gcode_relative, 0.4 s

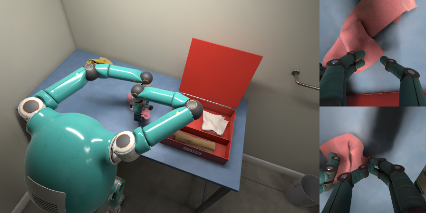R 355 -157 59, -4 -1 -100, -96 -27 4, 0, tips 0 -5 144, 12 1 146, -12 -1 144. L 471 -151 46, -4 0 -100, 98 -20 -4, 32, tips 0 25 145, 12 -24 146, -12 -25 146. Base. Camera -246 -440 1053, 59 16 -79, 35 -94 7

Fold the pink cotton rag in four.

T2 G91 G1 X1.4 Y0.2 Z-21.9 A0.0 B0.0 C0.0 S32.9
T2 M100 (thumb) 0.0 2.4 1.2
T2 M100 (index) 0.0 -0.6 0.0
T2 M100 (middle) 0.0 -1.3 0.6
